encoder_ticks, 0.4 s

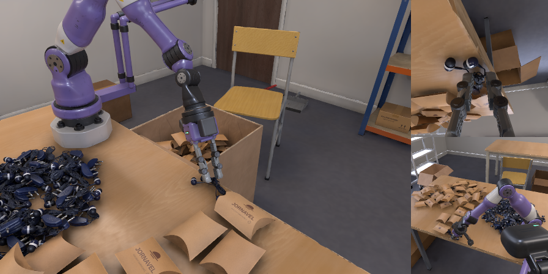R joints -26 33 110 21 13 34, 390 90 775, 48 -15 -86, 29 96 0, 16. Camera 715 -288 1171, -58 63 -52, 73 68 1
1753,2424,3303,2283,2195,2436,16

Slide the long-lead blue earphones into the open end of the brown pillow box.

1794,2455,3243,2255,2203,2376,0
